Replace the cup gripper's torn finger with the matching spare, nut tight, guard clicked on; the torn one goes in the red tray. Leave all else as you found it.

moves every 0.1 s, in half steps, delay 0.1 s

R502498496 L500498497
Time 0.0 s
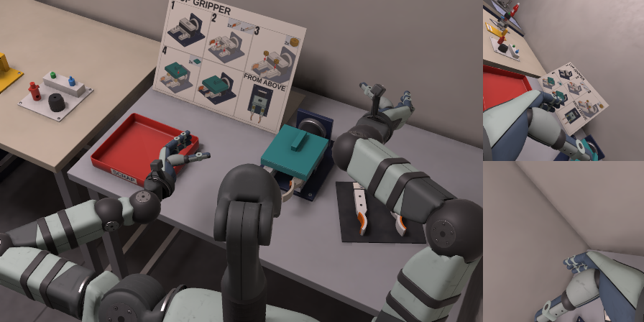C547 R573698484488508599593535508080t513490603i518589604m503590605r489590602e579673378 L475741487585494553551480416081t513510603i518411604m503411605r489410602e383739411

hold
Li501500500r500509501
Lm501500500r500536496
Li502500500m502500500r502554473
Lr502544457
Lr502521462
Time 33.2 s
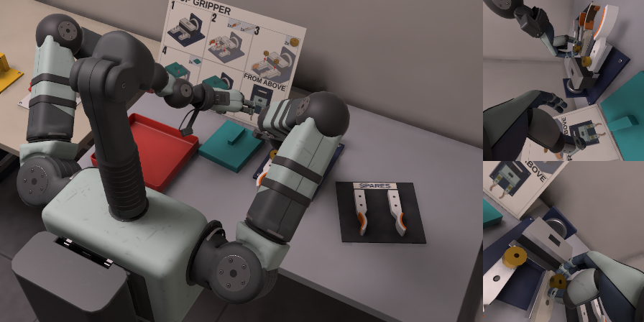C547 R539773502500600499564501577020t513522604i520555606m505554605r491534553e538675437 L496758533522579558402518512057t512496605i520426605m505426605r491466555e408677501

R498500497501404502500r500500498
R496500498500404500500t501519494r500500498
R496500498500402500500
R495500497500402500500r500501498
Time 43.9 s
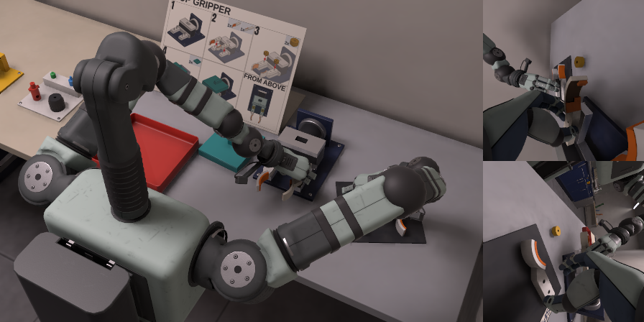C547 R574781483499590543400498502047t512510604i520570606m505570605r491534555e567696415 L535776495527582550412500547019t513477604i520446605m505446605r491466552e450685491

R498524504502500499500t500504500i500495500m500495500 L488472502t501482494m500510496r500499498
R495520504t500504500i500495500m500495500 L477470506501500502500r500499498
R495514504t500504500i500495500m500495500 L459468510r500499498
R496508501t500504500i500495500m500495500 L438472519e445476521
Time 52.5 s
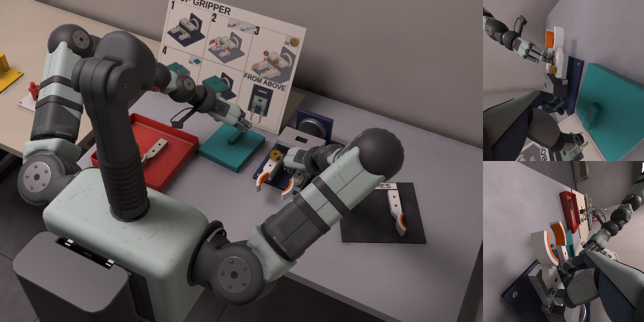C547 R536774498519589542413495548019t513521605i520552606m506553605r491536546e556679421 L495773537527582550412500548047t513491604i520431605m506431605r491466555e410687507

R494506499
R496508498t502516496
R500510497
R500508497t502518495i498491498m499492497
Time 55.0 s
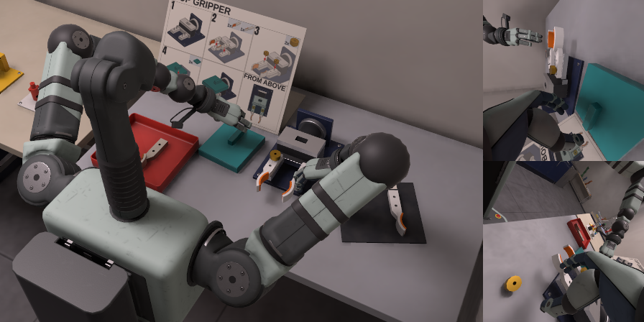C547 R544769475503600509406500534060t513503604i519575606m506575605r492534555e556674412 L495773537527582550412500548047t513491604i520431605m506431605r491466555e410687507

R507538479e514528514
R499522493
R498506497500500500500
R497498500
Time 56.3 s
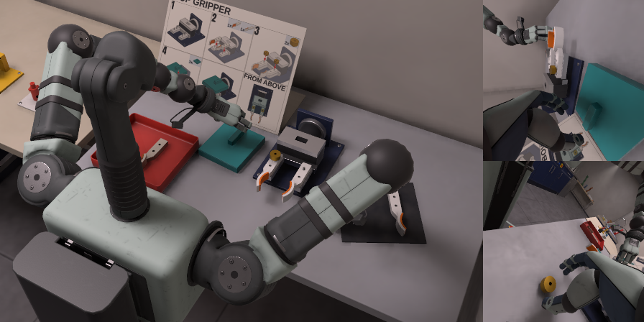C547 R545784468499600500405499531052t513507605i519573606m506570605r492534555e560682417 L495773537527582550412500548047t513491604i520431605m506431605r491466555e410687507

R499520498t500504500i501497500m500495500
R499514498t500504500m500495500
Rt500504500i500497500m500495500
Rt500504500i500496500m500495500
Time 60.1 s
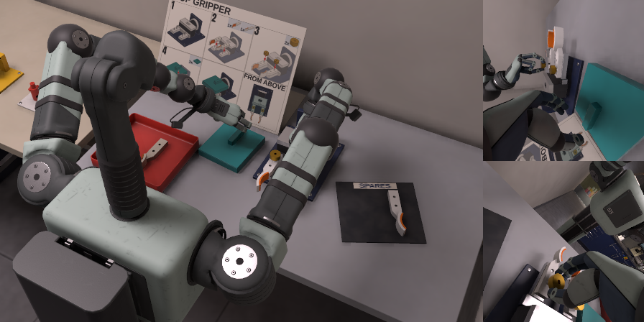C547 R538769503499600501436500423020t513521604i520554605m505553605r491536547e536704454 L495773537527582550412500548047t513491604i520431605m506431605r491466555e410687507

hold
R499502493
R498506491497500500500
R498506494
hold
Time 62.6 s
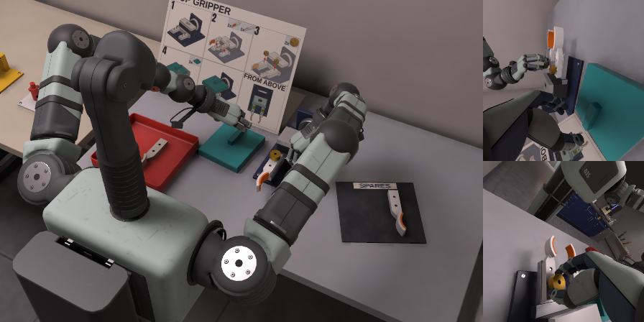C547 R538772502499600499405499470020t512521604i520553605m505553605r491536547e544699447 L495773537527582550412500548047t513491604i520431605m506431605r491466555e410687507

R498502494500576500500
R499502493500576500500e542474446
R499502493498576501500
R498502494497576500500
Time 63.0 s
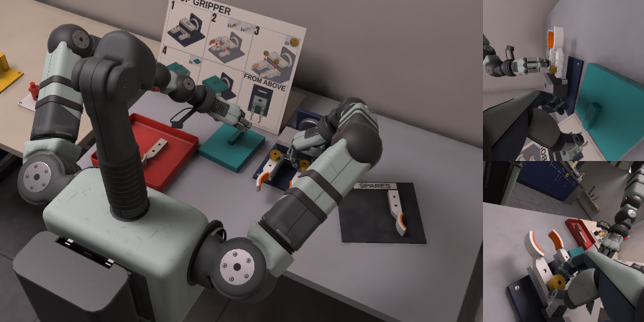C547 R538772502499600499405499532020t510521604i520553605m505553605r491536547e554690434 L495773537527582550412500548047t513491604i520431605m506431605r491466555e410687507

R498504494497574500500
R499502493499570498500t506521494
R499498493500546500500
R499496493
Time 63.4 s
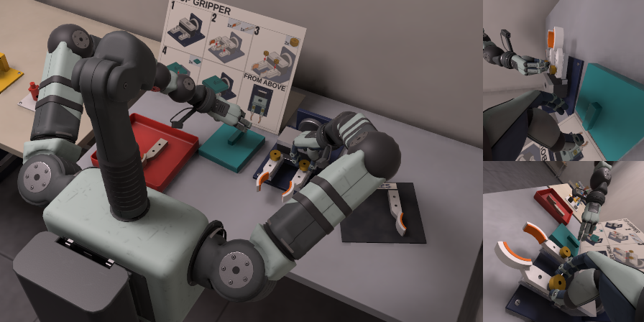C547 R539772502499600499428500569020t510521604i520553605m505554605r491536547e557686426 L495773537527582550412500548047t513491604i520431605m506431605r491466555e410687507

R497494493t507520494m500488495
R497490493
hold
hold
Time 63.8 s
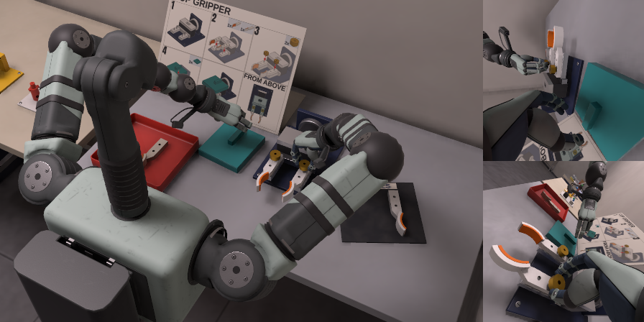C547 R539772502498600499430500572020t511521604i520554606m506554606r491536547e558686425 L495773537527582550412500548047t513491604i520431605m506431605r491466555e410687507

R497496493t505515496i498492497m499491496
R497500493t502505499i499497499m500497499
Rt500499500i500501500m500501500
hold
Rt501499500i500501500
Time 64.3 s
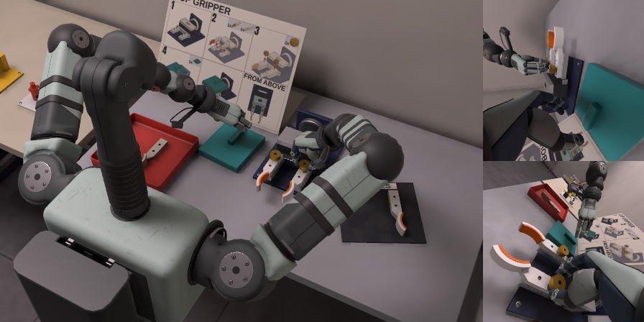C547 R539772502498600499430500572022t510521604i520555606m506556606r491536547e558686425 L495773537527582550412500548047t513491604i520431605m506431605r491466555e410687507

R498500497500494500500t501499500m500500499
R499502498500466500500t501497500i500503500m500502500
R500502497502436499500t501494500i500507500m500507499r500499502
R502502499503420500500t501495500i500507500m500508499r500499504
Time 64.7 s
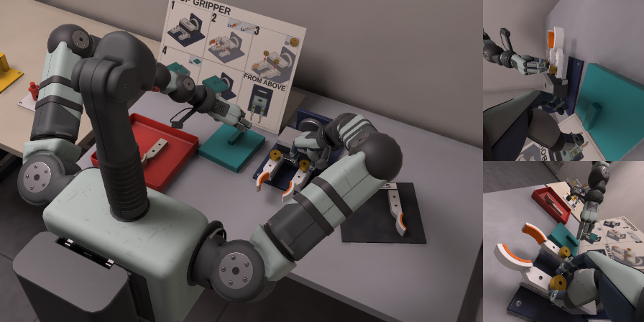C547 R538772502498600499423500564025t511519604i520556606m506558606r491536547e557687426 L495773537527582550412500548047t513491604i520431605m506431605r491466555e410687507

R499502498503418500500t501498500m500505499r500500505
R488500497503418500500t501500500m500501500r500499505
R478498495503424500500r500499504
R480496488503452500500r500499503
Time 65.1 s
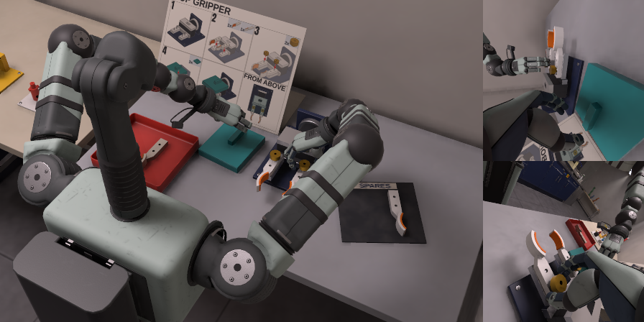C547 R538773502499600501400499510036t512515604i520563606m506565605r492535552e551692438 L495773537527582550412500548047t513491604i520431605m506431605r491466555e410687507

R485498481500484500500r500499502
R484498480t500506500
R479498483t501509500r500500501
R473498491t501511500
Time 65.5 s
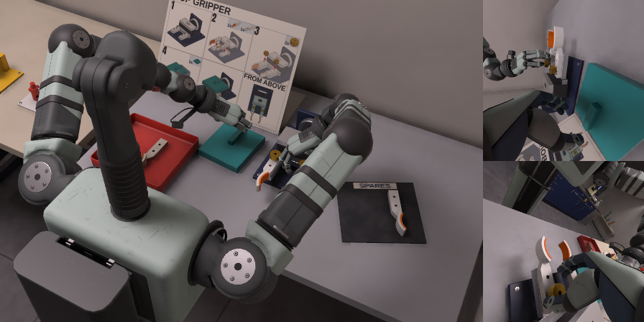C547 R535773499498600501401499488043t512508605i520563606m506564605r492534555e548691440 L496773537527582550412500548047t513491604i520431605m506431605r491466555e410687507

R473498501t500513499
R476498512t497514499
R481498521t494512498
R489498524t492509498
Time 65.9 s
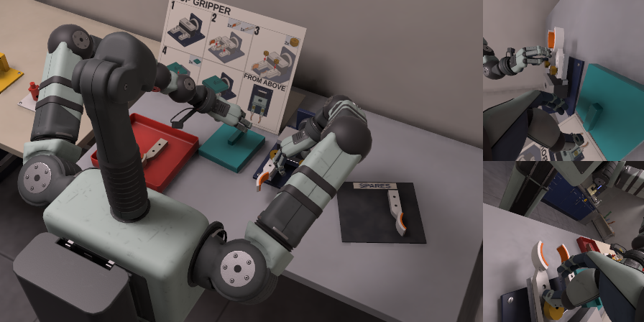C547 R531772499498600500401498488036t519515605i520563606m506564605r492534555e547690441 L495773537527582551412500548047t513491604i520431605m506431605r491466555e410687507

R502498524t490502499
R514502517t492497500
R520502509t495493501
R521500501t497491502
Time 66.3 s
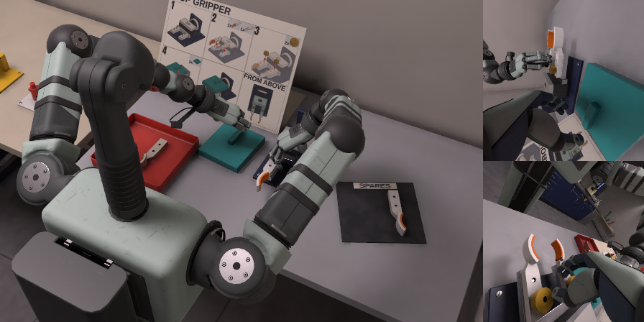C547 R530772504498600501401499488024t511527602i520563606m506564605r492534555e546693444 L495773537527582550412500548047t513491604i520431605m506431605r491466555e410687507

R522500493t500488502
R522500485t502487502
R515502478500502500500t505488502
R507502474t507491501
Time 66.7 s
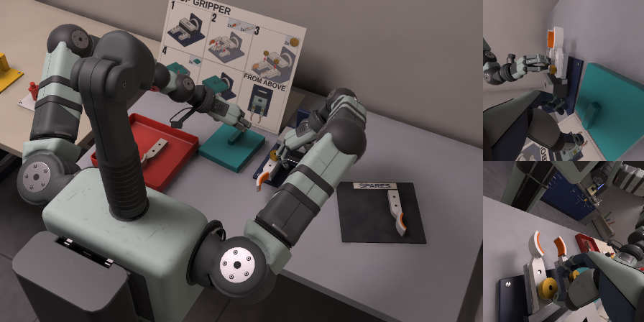C547 R534772504498600501401499488032t505519603i520563606m506564605r492534555e547694443 L495773537527582550412500548047t513491604i520431605m506431605r491466555e410687507

R499500473t510496501
R488498476t510501501
R481498482t509505500
R475498492t505508500
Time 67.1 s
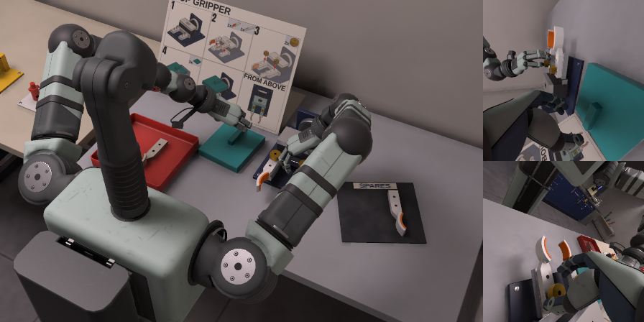C547 R535773499498600501401499488045t512506605i520563606m506564605r492534555e548691441 L496773537527582550412500548047t513491604i520431605m506431605r491466555e410687507

R476498502t502510500
R479498509t499510500
R483498517t496510499
R492498522t494508499
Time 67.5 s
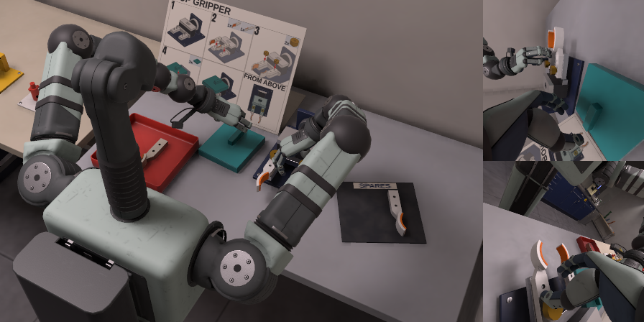C547 R531773499498600501401498488039t521511605i520563606m506564605r492534555e547690441 L495773537527582550412500548047t513491604i520431605m506431605r491466555e410687507

R500498526
R510500522t490499500
R520502515t488494501
R527502504t487490501
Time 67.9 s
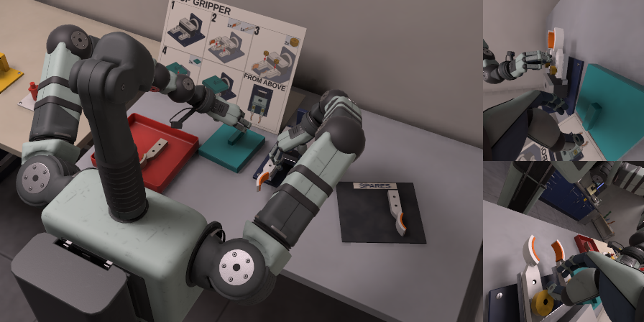C547 R530772503498600501401498488024t520527602i520563606m506564605r492534555e545693443 L495773537527582551412500548047t513491604i520431605m506431605r491466555e410687507

R529504495t490486502
R526504484t495484502
R517502476t500485502
R509500473t505489502
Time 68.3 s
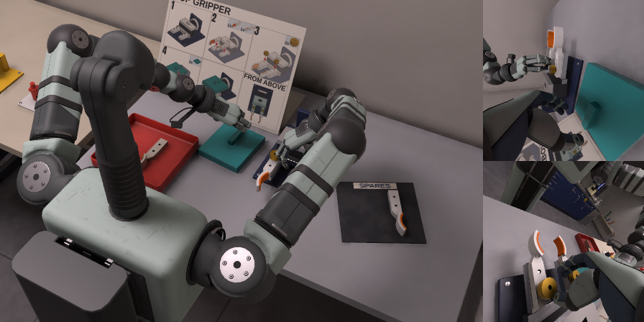C547 R534773504498600501401499488031t503519603i520563606m506564605r492534555e546695443 L495773537527582550412500548047t513491604i520431605m506431605r491466555e410687507

R499500473t509494501
R487498477t510499501
R479498483t509504501
R477498493t506508500
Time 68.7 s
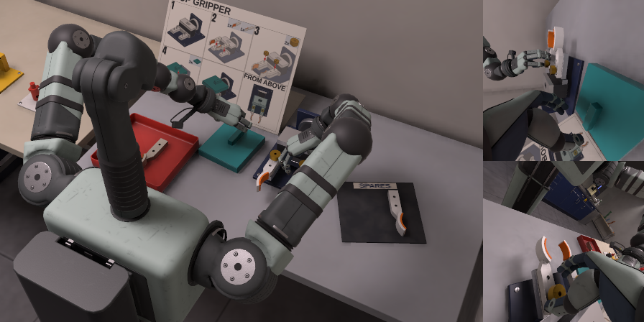C547 R535773499498600501401499488046t509505604i520563606m506564605r492534555e548691441 L496773537527582550412500548047t513491604i520431605m506431605r491466555e410687507

R476498502t504511500
R479498509t501514500
R483498517t497515499
R489498522t494513499
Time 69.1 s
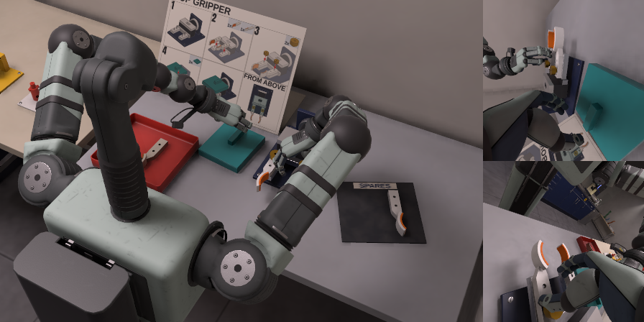C547 R531773499498600501401498489043t520508605i520563606m506564605r492534555e547690441 L496773537527582551412500548047t513491604i520431605m506431605r491466555e410687507

R497498525t490511499
R507498525
R516500520t486500500
R523502507t488493501
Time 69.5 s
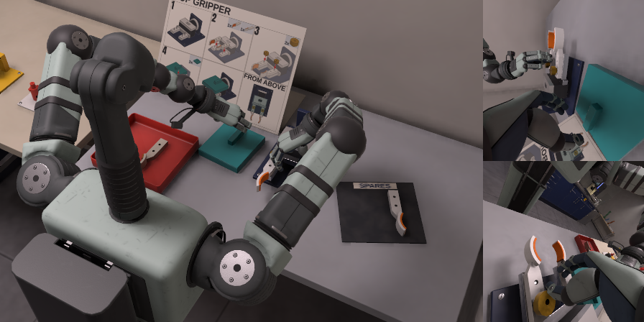C547 R530772503498600501401498488024t519527603i520563606m506564605r492534555e546693443 L495773537527582551412500548047t513491604i520431605m506431605r491466555e410687507

R526504494t491490501
R524502486t495487502
R518502478t500485502
R509502473t505486502
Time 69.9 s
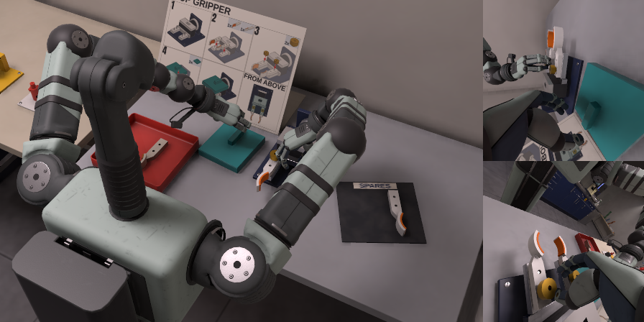C547 R534773504498600501401499488026t503524602i520563606m506564605r492534555e546694443 L495773537527582550412500548047t513491604i520431605m506431605r491466555e410687507

R500500472t509490502
R492500473t513496502
R481500479t515502502
R476500489t513508501
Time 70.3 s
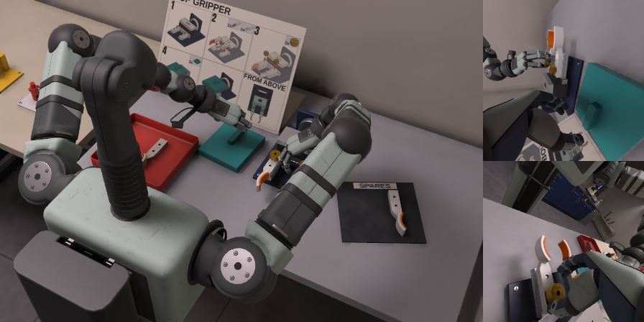C547 R535773500499600501401499488046t505505604i520563606m506564605r492534555e547691441 L496773537527582550412500548047t513491604i520431605m506431605r491466555e410687507

R474498500t509512500
R478498510t504513500
R483498517t499513499
R492498522t497511499
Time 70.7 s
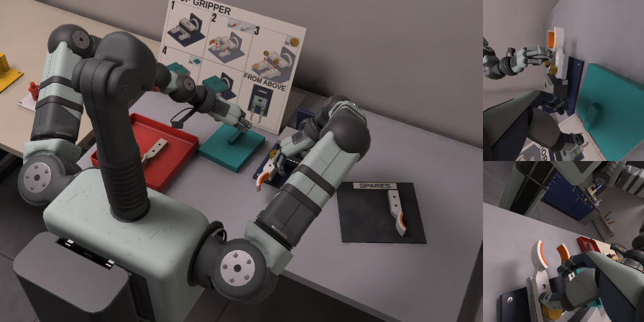C547 R531773499498600501401499488042t522509605i520563606m506564605r492534555e546690441 L495773537527582551412500548047t513491604i520431605m506431605r491466555e410687507

R502498524t494508499
R510500522t492502500
R518502516t489496501
R525502506t488491502
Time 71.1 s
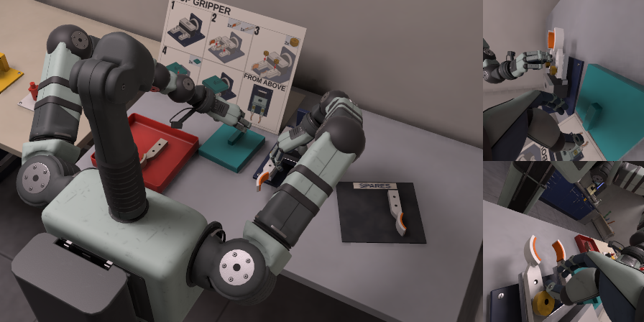C547 R530772503498600501401498488024t524527602i520563606m506564605r492534555e545693444 L495773537527582551412500548047t513491604i520431605m506431605r491466555e410687507

R529504498t486486503
R528504488t488481503
R525504480t493477504
Rt500475503
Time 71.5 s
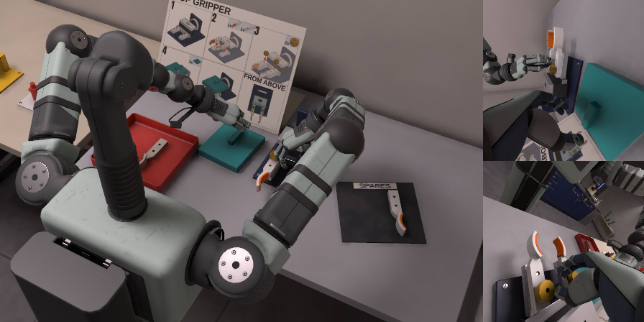C547 R533772504498600501401499488021t506530601i520563606m506564605r492534555e546694444 L495773537528582550412500548047t513491604i520431605m506431605r491466555e410687507

R510504487t506479502
Rt510489501
Rt507502501
Rt505509500
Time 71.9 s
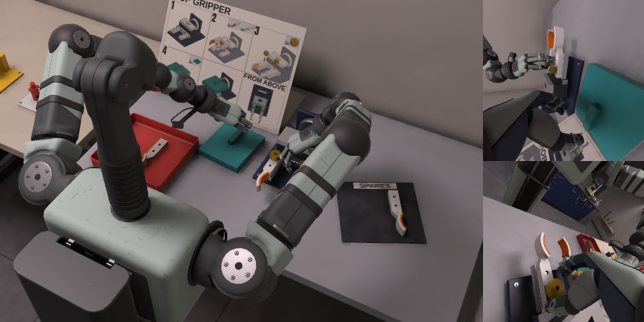C547 R536773501498600501401498488046t507505604i520563606m506564605r492534555e547694442 L496773537527582550412500548047t513491604i520431605m506431605r491466555e410687507

Rt503510500
R500500500t502508500
R497498500t501508500
R494498499t501508500
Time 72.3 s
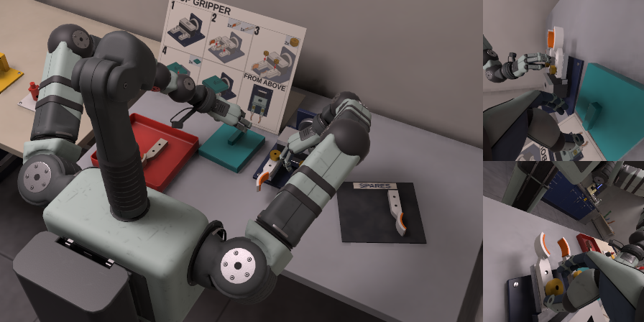C547 R536773502498600501401499489041t512510605i520563606m506564605r492534555e547694442 L495773537527582550412500548047t513491604i520431605m506431605r491466555e410687507

Rt501509499
hold
Rt501510499
R493500495t501511499
R489500486499498498500t501512499
R484500480498498497500t501512498
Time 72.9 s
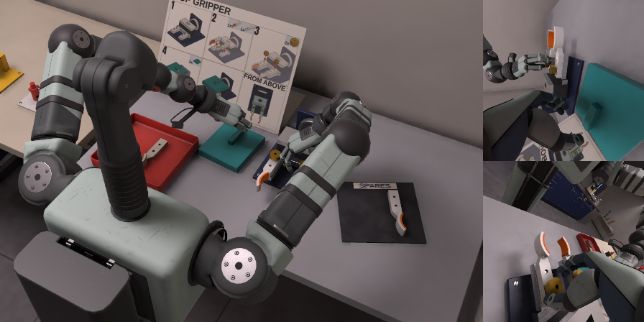C547 R536773502498600501401499489040t513511605i520563606m506564605r492534555e547694442 L496773537527582550412500548047t513491604i520431605m506431605r491466555e410687507

R477500480t502514498
R472500484t502516498
R468500495t500518498
R471498508
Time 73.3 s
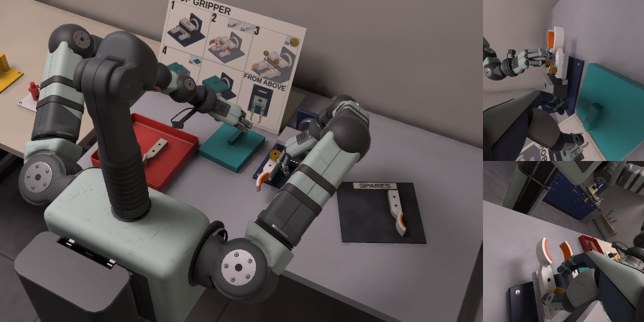C547 R533774498500600500401500488036t517515604i520563606m506564605r492534555e546690442 L496773537527582551412500548047t513491604i520431605m506431605r491466555e410687507

R480498516t495508498
R488500517t497497501
R498500517t498491502
R507498515t499490502
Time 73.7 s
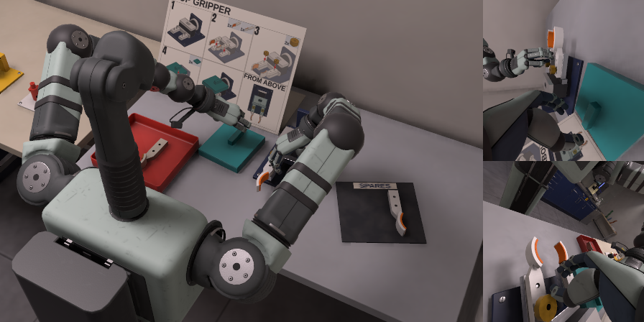C547 R529774501500600500401500488025t513526603i520563606m506564605r492534555e544691443 L495773537527582550412500548047t513491604i520431605m506431605r491466555e410687507

R514498512t499490501
R521500507t499489501
R526502500t500487501
R528502490t502487501
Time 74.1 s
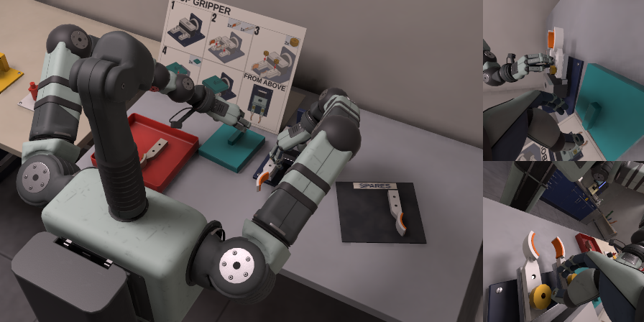C547 R530773505500600500401500487028t511523604i520563606m506564605r492534555e544695445 L495773537527582550412500548047t513491604i520431605m506431605r491466555e410687507

R523502481t503488501
R518496478t506490501
R516488482t508494501
R514478492t508500500
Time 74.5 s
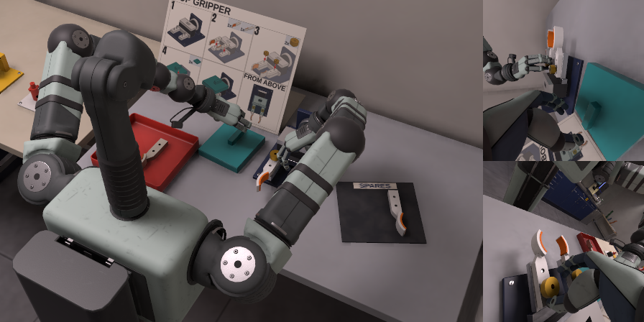C547 R535774503500600500401500487042t508509605i520563606m506564605r492534555e546694444 L495773537527582550412500548047t513491604i520431605m506431605r491466555e410687507

R506472498t502505500
R502474499500488500500t499507500
R502484499500458500500
R504492499500434500500t498504500e464538544
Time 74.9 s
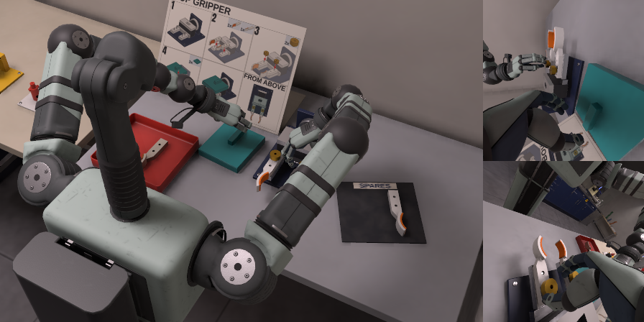C547 R537768502500600500401500484039t515511605i520563606m506564605r492534555e546693443 L495773537527582550412500548047t513491604i520431605m506431605r491466555e410687507

R504496499499424498500
R502496499500430500500
R503498498500448500500
R502496496499466498500
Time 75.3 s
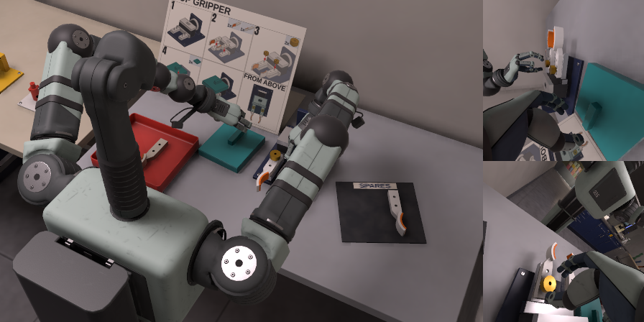C547 R538768503500600500421500438036t513515605i520563606m506564605r492534555e538700451 L495773537527582550412500548047t513491604i520431605m506431605r491466555e410687507

hold
R499500496500496500500
hold
hold
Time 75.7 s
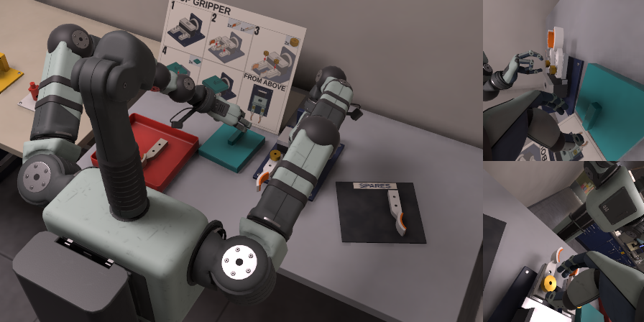C547 R538767503500600500432500427036t513515605i520563606m506564605r492534555e536702453 L495773537527582550412500548047t513491604i520431605m506431605r491466555e410687507

hold
R499498496
R499498493
R501498492
hold
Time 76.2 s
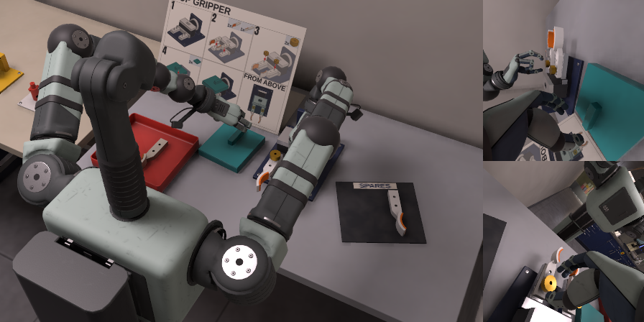C547 R538767502500600500432500427036t513515605i520563606m506564605r492534555e536702453 L495773537527582550412500548047t513491604i520431605m506431605r491466555e410687507

hold
hold
R498504497
R496510495502502499500
R498518494
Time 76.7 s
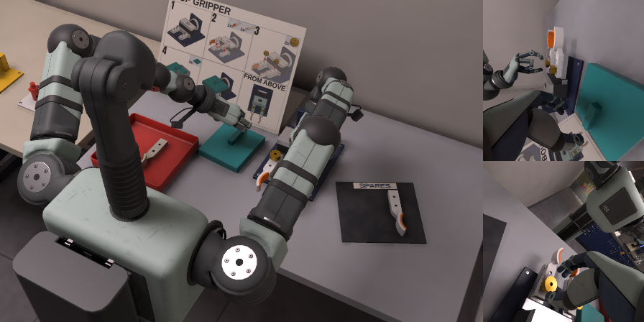C547 R538768502500600500432500427036t513515605i520563606m506564605r492534555e536702453 L495773537527582550412500548047t513491604i520431605m506431605r491466555e410687507

R499522496
R499520496
R499512496
hold
